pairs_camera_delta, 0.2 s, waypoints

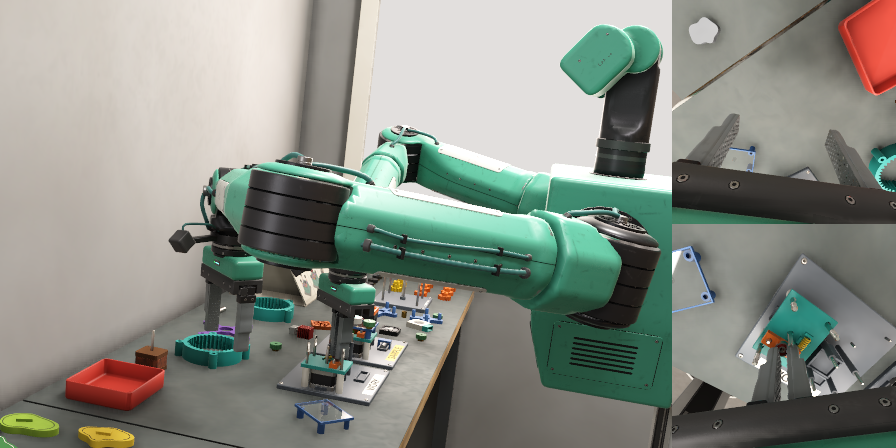R 6 211 1396, -11 98 15, -50 -18 85, 7. L -162 160 1230, -10 98 16, -54 -19 82, 90. Base. Camera 493, 10 -98 -15

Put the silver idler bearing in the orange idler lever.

R: position x=+0 y=+0 z=+0 grip=+6 | L: position x=+0 y=+1 z=+1 rotation rx=-0.1 ry=-0.2 rz=+0.2 | base forward=+0 left=+0 turn_left=+0.0
